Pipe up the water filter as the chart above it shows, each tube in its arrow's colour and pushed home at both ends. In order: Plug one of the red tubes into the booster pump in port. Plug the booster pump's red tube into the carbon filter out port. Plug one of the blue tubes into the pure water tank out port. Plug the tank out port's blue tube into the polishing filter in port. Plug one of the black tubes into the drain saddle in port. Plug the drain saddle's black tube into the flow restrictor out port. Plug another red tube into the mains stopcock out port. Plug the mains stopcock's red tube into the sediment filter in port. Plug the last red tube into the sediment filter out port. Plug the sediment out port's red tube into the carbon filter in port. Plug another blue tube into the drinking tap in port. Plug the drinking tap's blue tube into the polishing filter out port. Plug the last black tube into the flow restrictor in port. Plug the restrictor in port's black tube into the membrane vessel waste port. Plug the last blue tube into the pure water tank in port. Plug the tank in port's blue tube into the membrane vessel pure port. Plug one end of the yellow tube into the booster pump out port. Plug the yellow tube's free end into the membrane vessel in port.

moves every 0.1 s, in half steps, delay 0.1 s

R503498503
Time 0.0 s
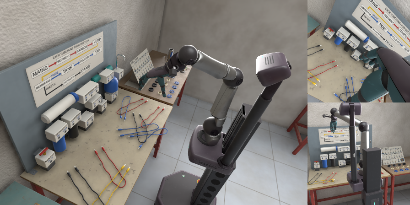C538 R517631437500600500405500532096t515488623i521606624m504606625r487607622l472604602e618616466

B502497500
B507490499
B515479498
R499500509 B523468496
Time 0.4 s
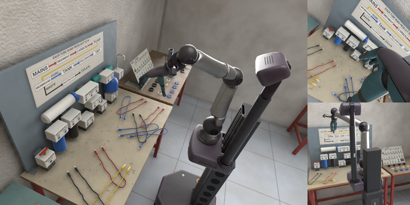C538 R516631441500600501405500532096t515488623i521606624m504606625r487607622l472604602e617616470

B530459495
B535452494
B538447494
B539445494
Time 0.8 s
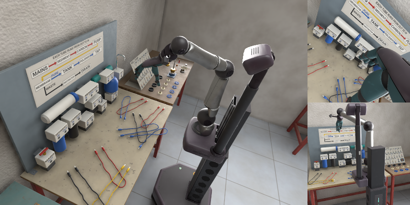C538 R509631466500600500406500533096t515488623i521606624m504606625r487607622l472604602e610616493

B539445494
B537448494
B534452494
B530458495
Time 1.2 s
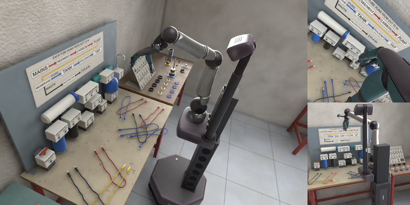C538 R501631493500600500406500535096t515488623i521606624m504606625r487607622l472604602e602616519

B524466496
B517476497
B509487498
hold
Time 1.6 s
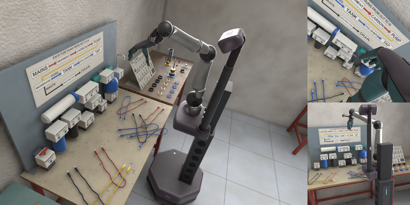C538 R498631508500600500407500536096t515488623i521606624m504606625r487607622l472604602e599616532

hold
hold
hold
hold
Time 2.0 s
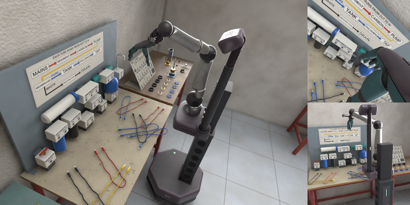C538 R498631506500600500407500536096t515488623i521606624m504606625r487607622l472604602e599616531

hold
hold
hold
R503494503
R503482503e500484500
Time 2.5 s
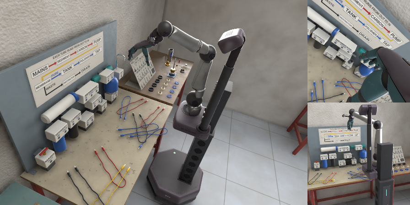C538 R497631507500600500407500536096t515488623i521606624m504606625r487607622l472604602e599616532

R503464503e500466500
R503444501e498450501
R503430501e494442501
R501430502e494440501
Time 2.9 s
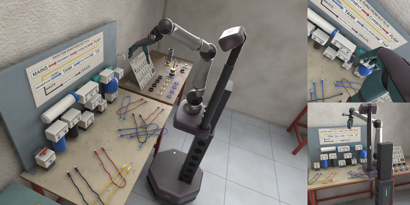C538 R498626507500600500407500536096t515488623i521606624m504606625r487607622l472604602e599610532

R502434504e497440499
R503438503e500440500
R503442503e502440499
R503454503e507440501
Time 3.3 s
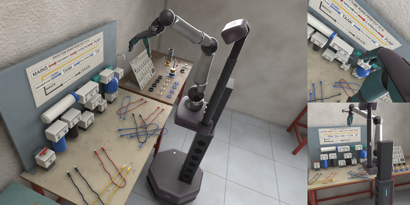C538 R497616507500600500407500536096t515488623i521606624m504606625r487607622l472604602e598601532

R503470503e506458499
hold
hold
hold
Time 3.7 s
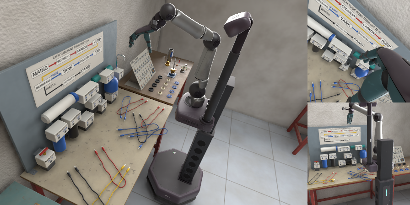C538 R498612507500600500407500536096t515488623i521606624m504606625r487607622l472604602e599596532

hold
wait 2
Rm500498500
Ri498500500m500481499r500489501l500498501
Ri496500500m500456485r500458494l502476507
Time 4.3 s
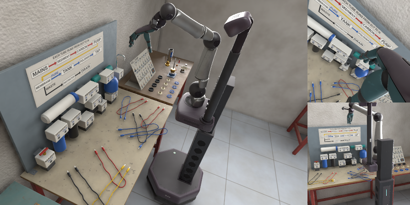C538 R498611507500600500407500536096t515488623i521606624m504601625r487605622l472604602e599596532

Ri495500500m502444462r502436467l506446496
Rm502458456r503448447l507438468
Ri498500500m502481468r502477454l504461454
Rr501497475l502488462
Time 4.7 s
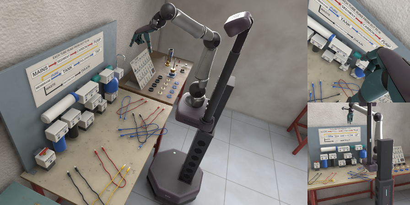C538 R498611507500600500407500536071t515488623i516604624m506544582r490540574l478538577e599596532

Rm500498493r500500493
Rt500501500i499499500m500500495r500499497
R507484506500498500500t500511501i499489501l500500498
R515462508497494499500t500512501r500500499
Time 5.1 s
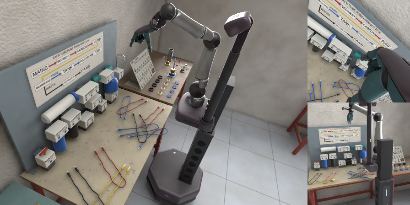C538 R498611507500600500407500536067t515491624i515602625m506544575r490540567l479539561e599596532

R527458525494478492500t500514499i500485496
R534476546489458485500t500512494i500487489
R538514568485438478500t500513486i501486483
R538552582484428474500t500511485i501489487
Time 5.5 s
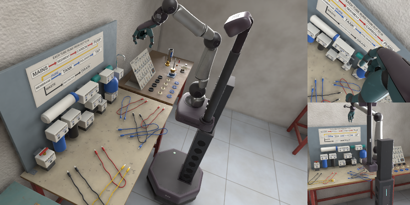C538 R502607512507600497402507520038t515509618i515582615m506544574r490540566l478539560e601596531

R533586590483424473500t501511488i502490493
R531608596487422471500t501512494i501490498
R528626599489420472500i501495500
R527638602492420473500t500504499i500496500
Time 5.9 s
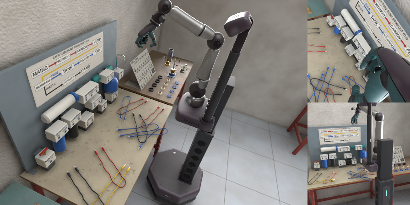C538 R507622525524597496405523479019t516523607i517570608m506544574r490540566l478539560e603596531

R527648602494422477500
R526652603496424478500t500499500
R525656601497424479500t501502500
R524656599498426481500t501501500i501497499r500500499l501500499
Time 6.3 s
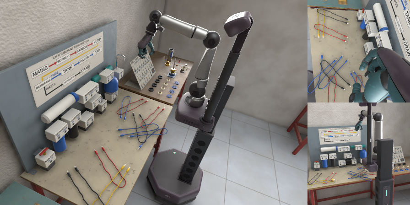C538 R511644541536593506424533444017t517524606i517569608m506544574r490540566l478539560e596596534

R523658597500428485500t501507498i502492497m500500497r500500497l501500497
R522658596499430487500t500501500i500501500m501500500r500501500l501500500
R522658596497430488500i499503501m500500501r500500501l500500501
R521660594497430488500
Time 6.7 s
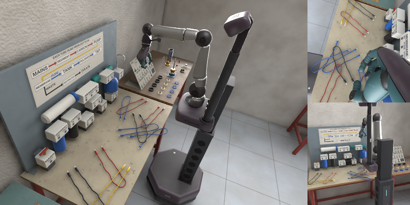C538 R514668556539590519452537420013t517527606i518567607m506544574r490540565l479539559e585598540

R521660594495430489500
R519660593493432490500
R521660592491432491500
R518662591490432492500
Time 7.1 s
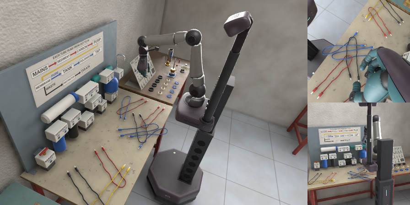C538 R516693571536589529486536408015t517526606i517569608m506544574r490540566l479539560e572603550

R517662589489432490500
R515662590488432488500
R514662588487432486500
R514664588486432484500
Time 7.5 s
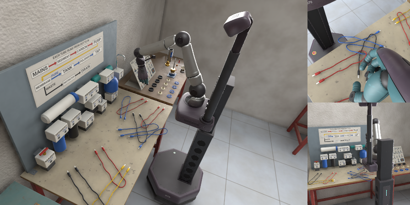C538 R518717585530589535521530407015t517526606i517569608m506544574r490540566l479539560e559614562

R514664586485432483500
R512666587485432483500
R509666586486432480500
R507666587487432477500
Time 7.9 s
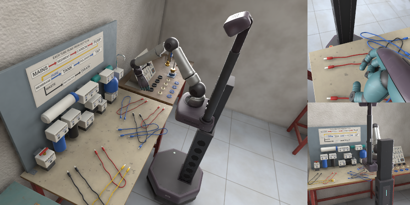C538 R519743598525589538555519418015t517526606i517569608m506544574r490540566l479539560e546632574

R504666584490430474500
R501666583493428470500
R495648571495434474500
R489620556497448479500
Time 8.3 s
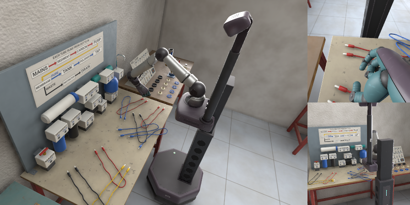C538 R520768611524588542582505443015t517526606i517569608m506544574r490540566l479539560e534656578

R488580536499466487500
R491544519
hold
R499506503502496499500
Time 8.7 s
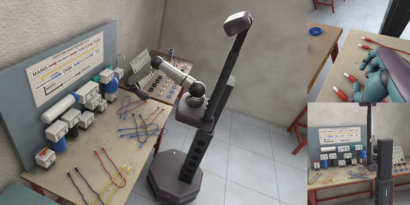C538 R518778616523587544589500455015t517526606i517569608m506544574r490540566l479539560e530667578

hold
hold
hold
hold
hold
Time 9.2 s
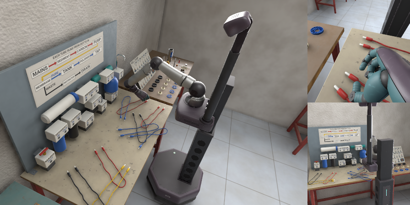C538 R518778616522586545590500456015t517526606i517569608m506544574r490540566l479539560e530668578

R504496498
hold
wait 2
R503502501
R509518505
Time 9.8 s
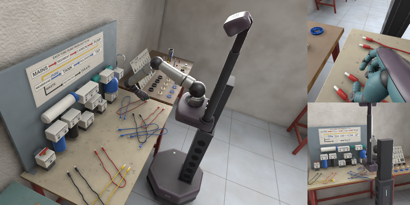C538 R518778616522586545590500456015t517526606i517569608m506544574r490540566l479539560e530667578

R514538511498498501500
R517556512498496501500
R514562511
R510556507501496502500
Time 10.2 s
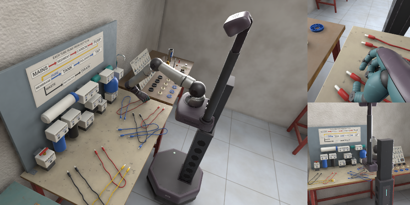C538 R520785618522587545590499457015t517526606i517569608m506544574r490540566l479539560e530672579

R505546502
R504534498
R502524499
R502516499
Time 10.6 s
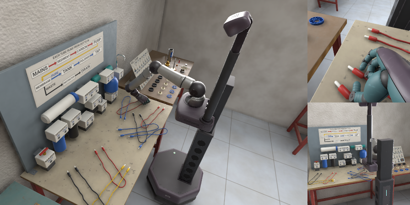C538 R520791618521587545591500458015t517526606i517569608m506544574r490540566l479539560e529678579

hold
hold
hold
Rt499504500i500496500
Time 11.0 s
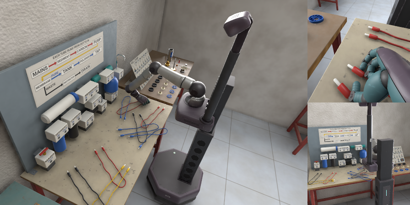C538 R520792618520587546591501458015t518526606i517569608m506544574r490540566l479539560e529678579

Rt500505500i501495500
Ri501495500
R504502500499498498500i501495500
Ri500495500
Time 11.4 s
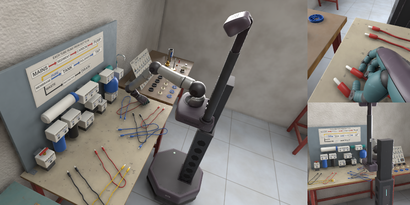C538 R520792618520587546591501459010t518528607i518563608m506544574r490540566l479539560e529678579

Ri500495500
R504502500499498498500t499499500i501495500
Ri501495500
Ri501495500
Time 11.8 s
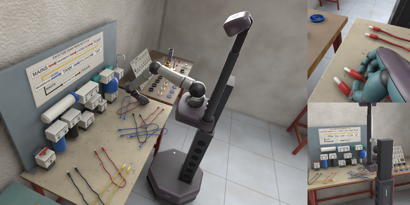C538 R520792618519587546592501460008t519527607i519558608m506544574r490540566l479539560e529678579

R504502498499498498500i500495500
Ri500495499
R504500498t499502499i500499499
R503494501500502500500t500516493i503488491m500500498r500501498l500500498
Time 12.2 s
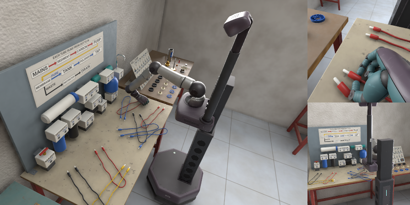C538 R520792618519587546592501461006t519527607i519554608m506543574r490540566l479539560e529678579

R503484501500504500500t502528484i506478481m500500497r500500497
R504468500500506500500t504534477i508472473m500500497l501500497
R505450496t504533476i508471471m500500497r500500497l501501497
R511428477500498500500i508470470m500500497r500500497
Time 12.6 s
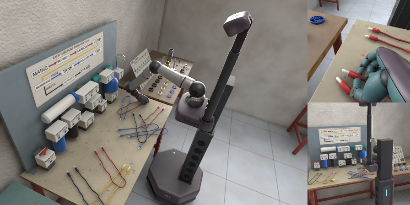C538 R520788618520587546591501459001t519534606i519555608m506544571r490540563l479539557e529675579

R521412451501490502500m500500497r500500497l501501498
R536410411500478504500m500500497r500500497l500500498
R550416375501468506500e503356421
R561428351502458508500m500500497r500501497l500500498
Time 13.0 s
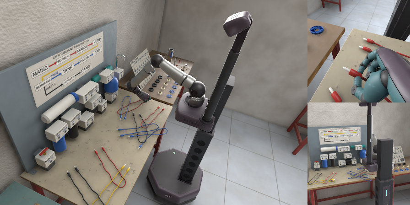C538 R524776608514587548594503467000t519536606i518557609m506544567r490540560l479540554e530656573

R566440339502452510500
R569450336501442513500m500500497r500501498l500501498
R569458340500434513500
R562464359498428514500
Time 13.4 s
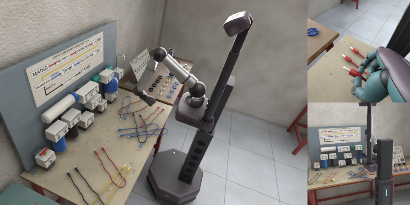C538 R532768584495586550599509494000t519536606i518557609m506544564r490541557l478541552e531638555

R550472380498424514500m500501499r499501499l500501499
R532478402496422515500
R512484413493420514500
R488486413492420515500m500501499r500502499
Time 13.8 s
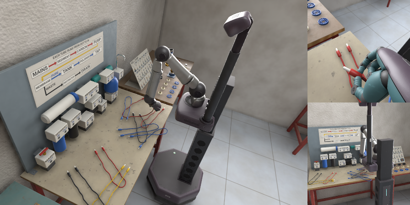C538 R536764566469585542593517534000t519536606i518557609m506545563r490542556l478542551e533629536

R469488404491420513500
R447488386488422512500
R430486369490428511500
R420484356489434510500
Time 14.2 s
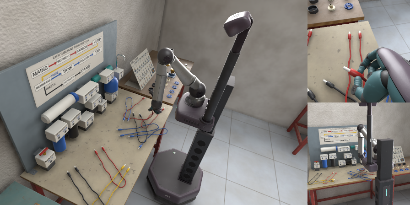C538 R529762550450584521570525567000t519536606i518557609m506545562r490543556l478542551e537626521

R415484350491442509500
R413484346490446507500
R415484350490452507500
R427486371491460504500
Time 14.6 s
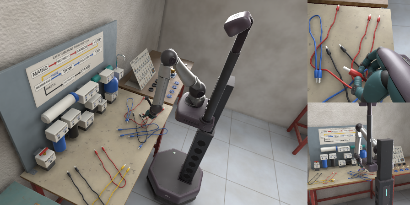C538 R515760526444583501547531583000t519536606i518557608m506545562r490543556l478542551e541624513

R442488399493468503500
R464492437
hold
hold
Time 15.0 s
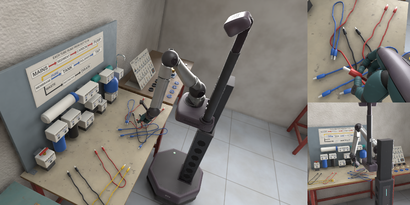C538 R508758513443582491535534587000t519536606i518557608m506545562r490543556l478542551e542623511

R500498496
R502498499498498501500
hold
hold
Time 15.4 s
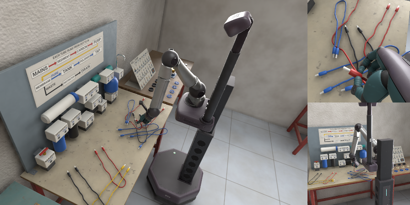C538 R508758512443582490534535587000t519536606i518557608m506545562r490543556l478542551e542623511

hold
B500501500
B500509500
B500523500
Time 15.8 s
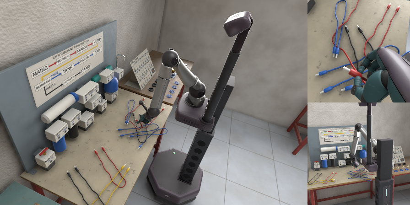C538 R507758512443582490534535587000t519536606i518557608m506545562r490543556l478542551e541623510

B499538500
B499548500
B499552500
B500548501
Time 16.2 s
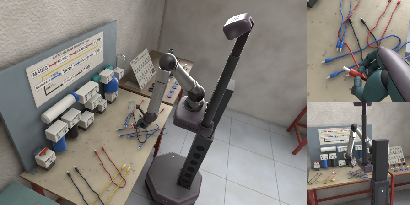C538 R501758494443582490534535587000t519536606i518557608m506545562r490543556l478542551e535623493

B500537501
R504498505500500500500 B500520500
hold
hold
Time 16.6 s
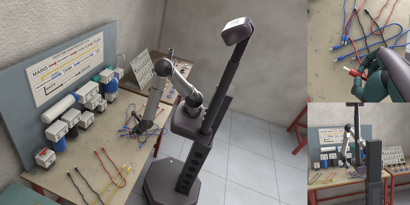C538 R497758484443582490534534588000t519536606i518557608m506545562r490543556l478542551e532623484

R503498503
hold
hold
hold
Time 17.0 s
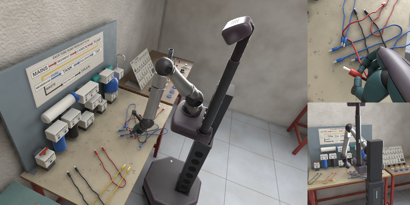C538 R498758485443582490534534588000t519536606i518557608m506545562r490543556l478542551e532623484

hold
hold
R530490493
R558482487498500501500
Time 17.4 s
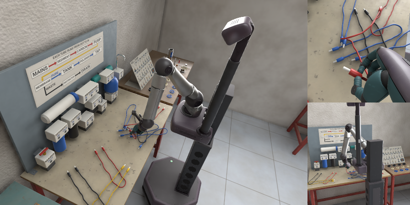C538 R498758485443582490534534587000t519536606i518557608m506545562r490543556l478542551e532623484

R585476503489500505500
R587476530480500509500
R534494568474500510500
R468514592472500511500
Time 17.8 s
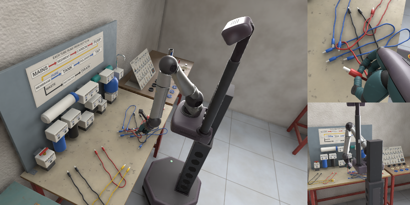C538 R509755487440578484532542585000t519536606i518557608m506545562r490543556l478542551e538618484

R406532601473502508500
R369542598477500508500
R350546585481500507500
R340548574484500508500
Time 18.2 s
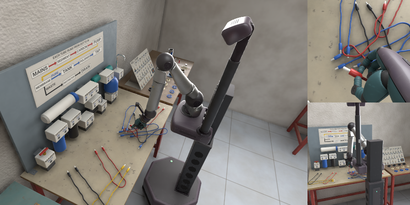C538 R492760501437573474531554578000t519536606i518557608m506545562r490543556l478542551e530622495

R334548559485500507500
R334548546487500506500
R353544530491500504500
R373536517493500503500
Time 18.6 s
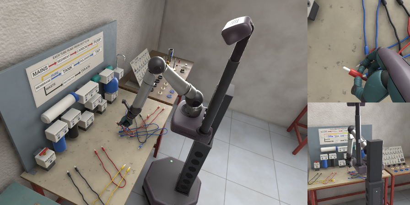C538 R467768509435570470530560574000t519536606i518557608m506545562r490543556l478542551e521633495

R391526507494498505500
R389522498
R371526493495498504500
R361534490495500504500
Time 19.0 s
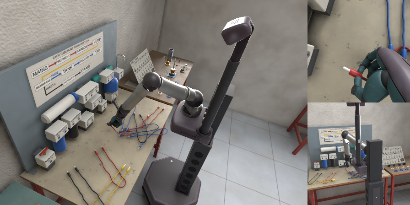C538 R450773510434567467528563572000t519536606i518557608m506545562r490543556l478542551e518649475

R371534483
R401526482498500501500
R440516486
hold
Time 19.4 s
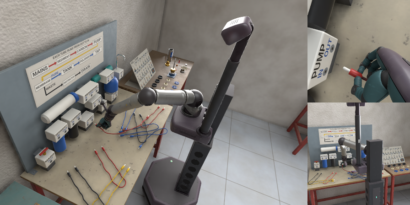C538 R432777507434567466528564571000t519536606i518557608m506545562r490543556l478542551e515665468

R490502498
hold
hold
hold
